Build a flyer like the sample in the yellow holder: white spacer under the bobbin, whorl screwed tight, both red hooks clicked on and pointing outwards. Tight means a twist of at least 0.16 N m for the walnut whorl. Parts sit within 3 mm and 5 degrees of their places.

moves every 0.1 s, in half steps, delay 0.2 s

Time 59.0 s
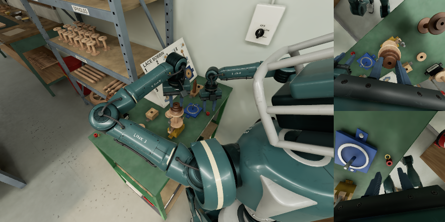C548 R555666398502597474600500509043e621594385 L506629372501600500400501506033e451590322

hold
hold
L500502500501500499515
hold
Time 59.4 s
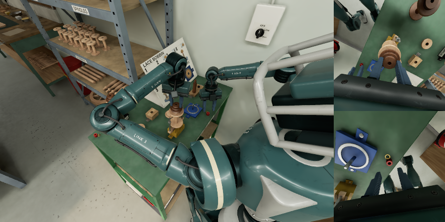C548 R555666398502597474600500509043e621594385 L506629372501600500406501534033e451591323

hold
hold
L500502500500494500500
L500502500500470500500
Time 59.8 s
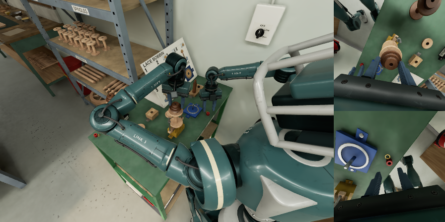C548 R555666398502597474600500509043e621594385 L506629372501600501406501535048e451591322

L500502500500442500500e501492499
L500502500499412499500
L499502499499390499500
L500500500499382499500e500488494
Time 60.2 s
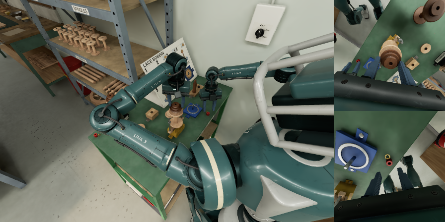C548 R555666398502597474600500509043e621594385 L506629372501600501401501514048e451590322

L500498500499382499500
L500498500499384499500e501482493
L500500500500384500500
L500500500500382500500
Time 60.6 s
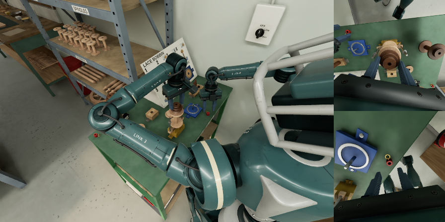C548 R555666398502597474600500509043e621594385 L506629372501600500423501436048e451588322

L500500500500382497500
L500500500500382497500e501488493
L500500500499382499500
L501500499500382500500
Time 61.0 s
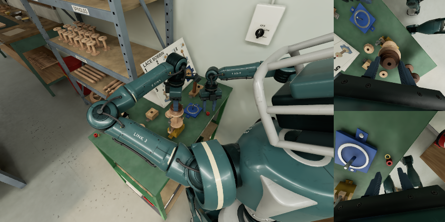C548 R555666398502597474600500509043e621594385 L506629372501600500499500400048e452586321

L500500500500384500500e501488496
L500500500499384499500
L500500500499382499500e502484494
L500500500499382499500
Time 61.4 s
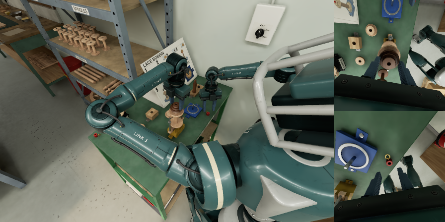C548 R555666398502597474600500509043e621594385 L506629371501600501576500435048e452583320

L500500500500382500500
L500500500500382500500e504484496
L500500500500384500500
L500500500499384499500
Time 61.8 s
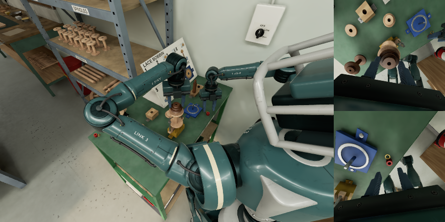C548 R555666398502597474600500509043e621594385 L506629371501600500599499517048e453580319

L500500500499382499500e505484494
L500500500499382499500
L501500501500386500500
L500500500500410500500
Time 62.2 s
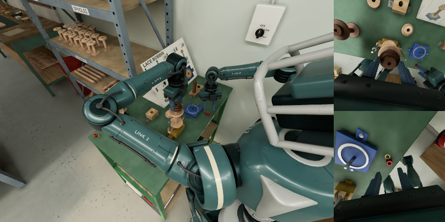C548 R555666398502597474600500509043e621594385 L506629371501600500551499586048e454577317

L500500500500438500500e502488494
L500500500500468500500
L500500500500490500500
L500500500
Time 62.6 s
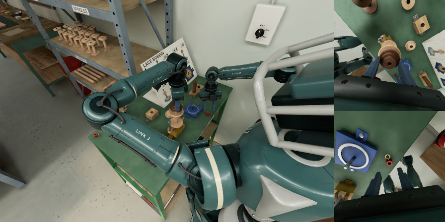C548 R555666398502597474600500509043e621594385 L506629372500600501486500599048e454574317

hold
L500500500500500500460
L500500500500500500460
L500500500500500500460
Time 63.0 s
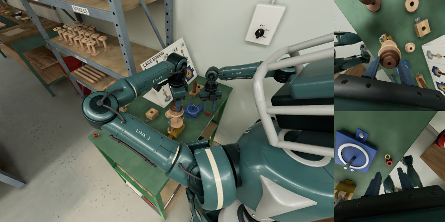C548 R555666398502597474600500509043e621594385 L506629372500600501482500598048e455574317

L500500500500500500490
L500500500500500500490
L500500500500500500490
L500502500500500500490
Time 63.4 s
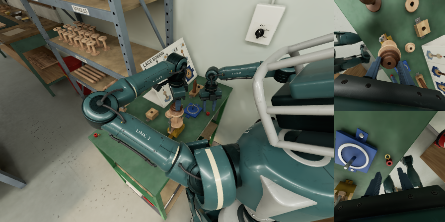C548 R555666398502597474600500509043e621594385 L506629372500600501481499598038e455574317

L499502501500500500490
L499502501500500500490
L500502500500500500490
L500502500500500500490
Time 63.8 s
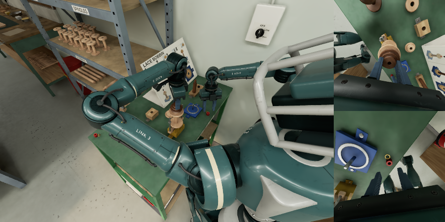C548 R555666398502597474600500509043e621594385 L506629372501600500481500598032e455574317

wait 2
L499502499500530500500
L499502499501562501500
L500502500501588501500
L499502501501606501500e496512504
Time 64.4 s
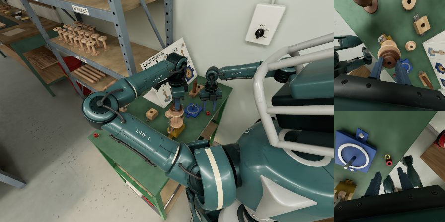C548 R555666398502597474600500509043e621594385 L506629372501600500496500600032e454574317

L499502501501616501500
L499502501503618500500
L499502501503618500500e496512502
L500502503503618500500
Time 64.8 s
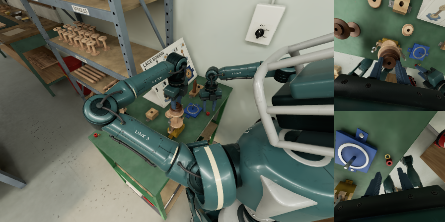C548 R555666398502597474600500509043e621594385 L506629371501600500568500574032e454577318

L501502501503618500500
L501502501503618500500
L501502501501618501500e496510502
L501502501501618501500
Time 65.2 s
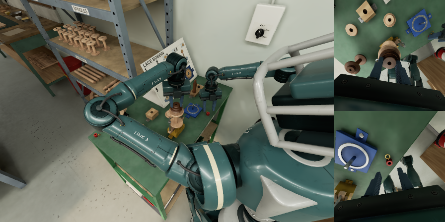C548 R555666398502597474600500509043e621594385 L506629371501600500600499495032e453580319

L501502501503618500500
L499502501501618499500
L499502501500618500500e497512503
L501502501501618501500
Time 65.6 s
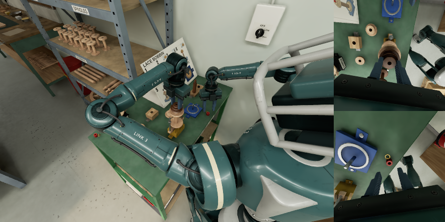C548 R555666398502597474600500509043e621594385 L506629371501600500561500420032e452583320

L501502501501618501500
L501502501501618501500e497510503
L500502503503618500500
L500502500503618500500
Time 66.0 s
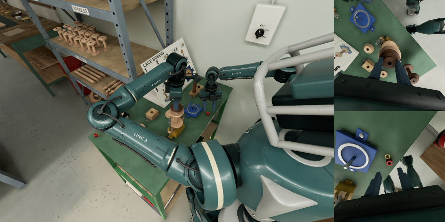C548 R555666398502597474600500509043e621594385 L506629371500600500478500402032e452586321

L500502500503618500500
L500502500503618500500e500506500
L500502500500618500500
L500502500500612500500
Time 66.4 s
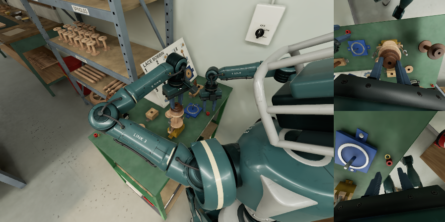C548 R555666398502597474600500509043e621594385 L506629371500600500411500454032e451589322

L500502500500590500500
L500502500500564500500
L500502500501534499500
hold
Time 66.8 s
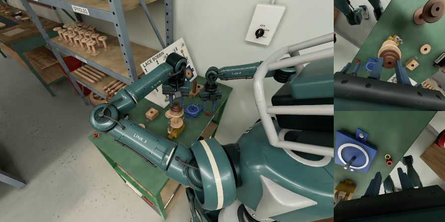C548 R555666398502597474600500509043e621594385 L506629371501600500403501526032e451590323

hold
hold
L500502500500498500516
hold
hold
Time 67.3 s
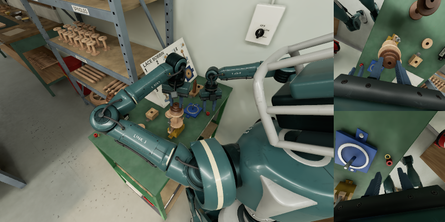C548 R555666398502597474600500509043e621594385 L506629371501600500406501535032e451591323

hold
L500502500500484500500
L500502500500456500500e501492499
L500502500500426500500
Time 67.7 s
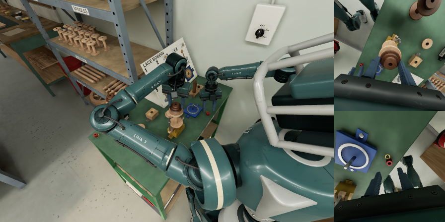C548 R555666398502597474600500509043e621594385 L506629371501600500406501535048e451591323

L500502500499400499500
L500500500500386497500e501490496
L500498500500384497500
L500498500499382499500e501482493
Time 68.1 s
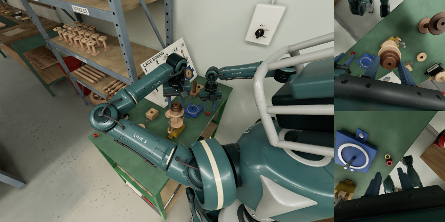C548 R555666398502597474600500509043e621594385 L506629371500600500401500485048e451590322

L500500500499382499500
L500500500500382500500
L500500500500382500500
L500500500499382499500e501488496
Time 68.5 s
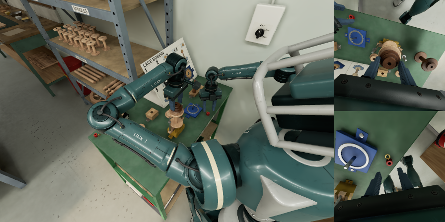C548 R555666398502597474600500509043e621594385 L506629372501600500448501415048e452587321

L500500500500382497500
L500500500501382499500
L500500500499382499500e504484496
L501500501499382499500
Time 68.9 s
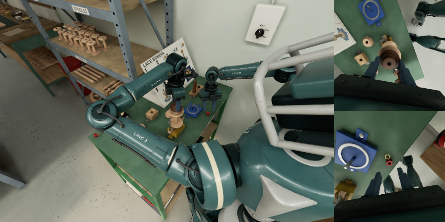C548 R555666398502597474600500509043e621594385 L506629372501600500532500405048e452585320

L500500500499382499500
L500500500499382499500
L500500500500382500500e502484494
L500500500500382500500
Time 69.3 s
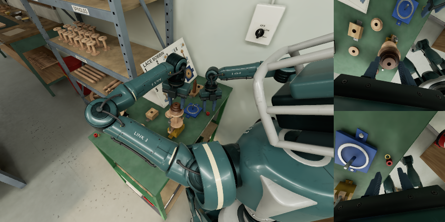C548 R555666398502597474600500509043e621594385 L506629372501600500593499464048e452582319

L501500499499382499500
L500500500499380499500e505482494
L500500500499382499500
L500498500500382500500
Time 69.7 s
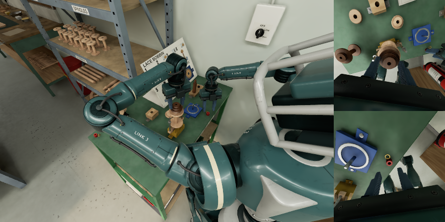C548 R555666398502597474600500509043e621594385 L506629371501600500587499548048e453579318

L500500500500382500500
L500500500499396499500e505482494
L500500500499422499500
L500500500500454500500
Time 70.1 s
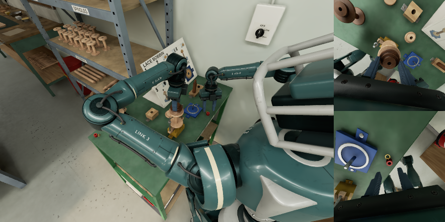C548 R555666398502597474600500509043e621594385 L506629372501600501518499598048e454576317

L500502500500480500500
L500500500
hold
hold
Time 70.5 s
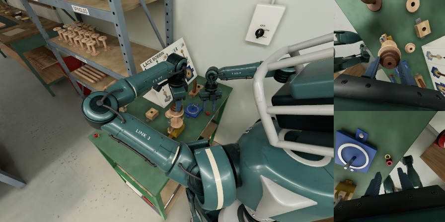C548 R555666398502597474600500509043e621594385 L506629372501600501479500598048e455574316

L500500500500500500460
L500500500500500500460
L500500500500500500460
L500500500500500500490
L500500500500500500490
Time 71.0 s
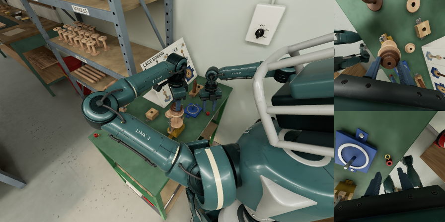C548 R555666398502597474600500509043e621594385 L506629372501600501479500598044e455574316

L500502500500500500490
L499502501500500500490
L499502501500500500490
hold
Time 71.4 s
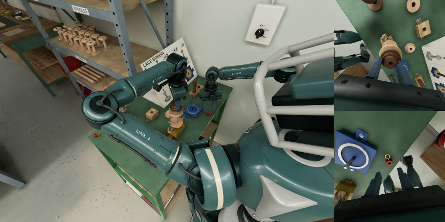C548 R555666398502597474600500509043e621594385 L506629371501600500479500598038e455574316

hold
hold
L500502500500500500490
L500502500500500500490
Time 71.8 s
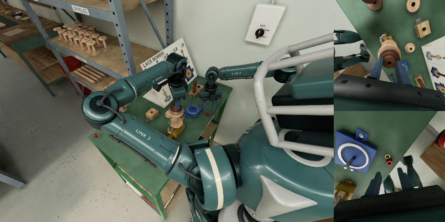C548 R555666398502597474600500509043e621594385 L506629372501600501479500598032e455574316

L500502500500500500490
hold
hold
L499502499500530500500
L499502499501562501500
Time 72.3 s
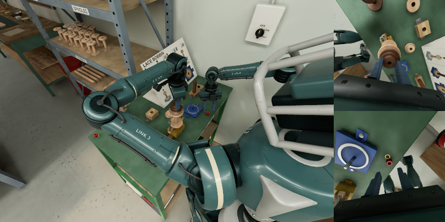C548 R555666398502597474600500509043e621594385 L506629372501600500479500598032e455574317

L499502499501590501500
L500502500501608501500e496512504
L499502501501618501500
L499502501501620501500
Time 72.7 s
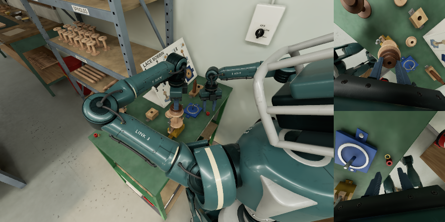C548 R555666398502597474600500509043e621594385 L506629371501600500518500598032e454576317

L499502501503620500500e496512502
L500502503503620500500
L501502501503618500500
L500502503503618500500
